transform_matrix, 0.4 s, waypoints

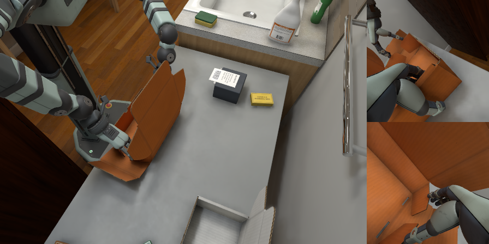R 353 -415 88, 1 -2 -100, 94 -35 2, 81, tips 12 -8 104, 17 87 105, 3 86 105, -11 86 102. L 401 -171 35, -1 0 -100, 33 94 -1, 53, tips 13 -9 104, 18 -75 106, 4 -75 105, -10 -72 102. Base. Camera 593 -722 773, -7 53 -84, 99 13 0
right matrix: 0.348 0.937 0.012 0.353 0.937 -0.348 -0.017 -0.415 -0.012 0.017 -1.000 0.088; gripper: 0.081; thumb: 0.012 -0.008 0.104; index: 0.017 0.087 0.105; middle: 0.003 0.086 0.105; ring: -0.011 0.086 0.102
left matrix: -0.942 0.335 -0.013 0.401 0.335 0.942 -0.001 -0.171 0.012 -0.006 -1.000 0.035; gripper: 0.053; thumb: 0.013 -0.009 0.104; index: 0.018 -0.075 0.106; middle: 0.004 -0.075 0.105; ring: -0.010 -0.072 0.102
base: 0.000 0.000 0.000

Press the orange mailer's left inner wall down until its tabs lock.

right matrix: 0.347 0.938 0.016 0.353 0.938 -0.347 -0.011 -0.415 -0.005 0.019 -1.000 0.086; gripper: 0.079; thumb: 0.014 -0.005 0.105; index: 0.018 0.086 0.105
left matrix: -0.942 0.335 -0.012 0.402 0.335 0.942 -0.001 -0.171 0.012 -0.005 -1.000 0.035; thumb: 0.012 -0.009 0.104; index: 0.017 -0.074 0.105; middle: 0.004 -0.072 0.105; ring: -0.010 -0.069 0.102
